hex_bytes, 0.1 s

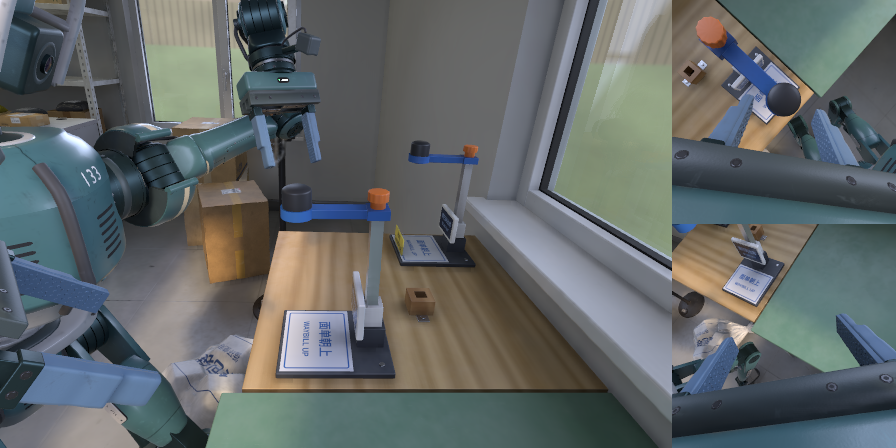R -160 195 226, 53 67 51, 67 3 -74, 110. L -60 139 566, 24 90 -36, -85 1 -53, 66. Base. Camera 478, 2 40 92, 100 -4 0

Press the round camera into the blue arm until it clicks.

80080080080080080000081A7FA778800800800669800800800
